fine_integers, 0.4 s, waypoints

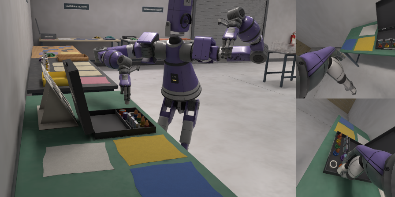R 402 -164 96, 0 1 -100, 88 47 0, 20, tips 15 28 124, 25 64 126, 6 64 125, -10 43 55. L 351 364 383, 0 0 -100, -100 0 0, 96, tips 15 12 123, 21 -106 124, 4 -106 125, -13 -107 122. Base. Camera 1854 599 556, -88 -38 -27, -41 91 3
40159,-16413,9554,-16206,-26891,-85,2028,1482,2844,12443,2466,6362,12555,579,6382,12496,-985,4273,5527,35064,36401,38280,-22203,22213,36,9600,1501,1200,12308,2111,-10566,12423,399,-10620,12530,-1256,-10691,12154,0,0,0

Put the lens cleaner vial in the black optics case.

41771,-12247,7696,-16440,-26749,-85,528,1717,4345,12037,2291,5517,12296,604,5884,12312,-981,4193,5575,35071,36425,38288,-22207,22221,15,9600,1501,1200,12308,2111,-10567,12423,399,-10620,12530,-1256,-10691,12154,3,-26,-1
